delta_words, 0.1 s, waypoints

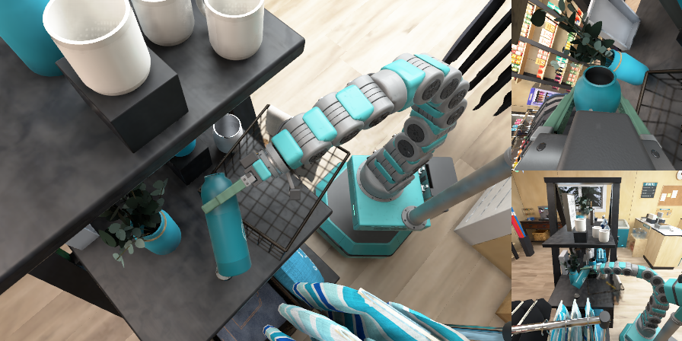R -76 672 209, -81 36 -47, 11 87 48, 66. Camera 916, 2 92 39, 100 -2 0

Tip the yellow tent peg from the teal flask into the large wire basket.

R left 20 down 10 near 25 tipaway 30 ccw 15 tipleft 17 close 11
